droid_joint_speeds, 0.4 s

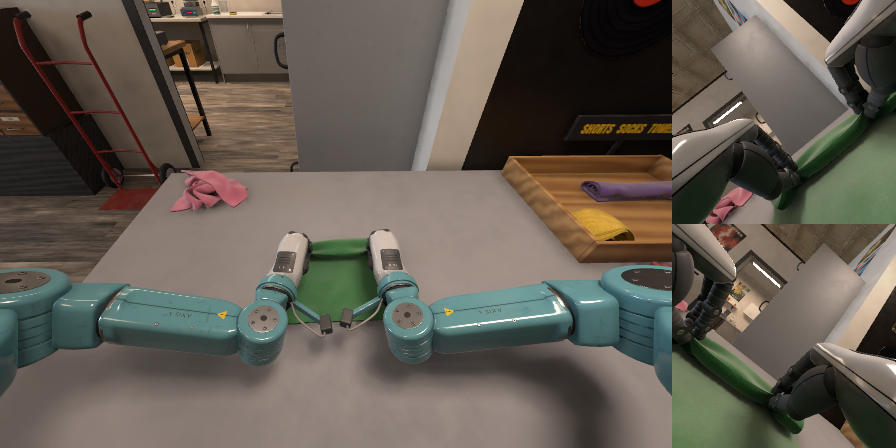R joints 77 31 -104 116 -23 -87 107, 566 -78 858, 70 7 -71, 72 -3 70, 0, tips 15 37 125, 21 50 126, 3 50 126. L joints 76 31 -104 116 -25 -84 106, 561 65 856, 69 -11 -71, -71 2 -70, 0, tips 17 -35 124, 22 -50 125, 4 -47 126. Torso joints 225. Base. Head 0 43. Camera 186 0 1284, 73 0 -68, 0 -100 0

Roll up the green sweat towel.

[-0.03, 0.00, -0.02, 0.00, -0.06, -0.02, 0.02, 1.00, 0.000, 0.000, 0.000, 0.000, 0.000, 0.000, 0.000, 0.000, 0.000, 0.01, -0.01, -0.07, 0.00, -0.06, -0.04, 0.05, 1.00, 0.000, 0.000, 0.000, 0.000, 0.000, 0.000, 0.000, 0.000, 0.000, -0.001, 0.000, 0.000, 0.000, 0.00, 0.00]
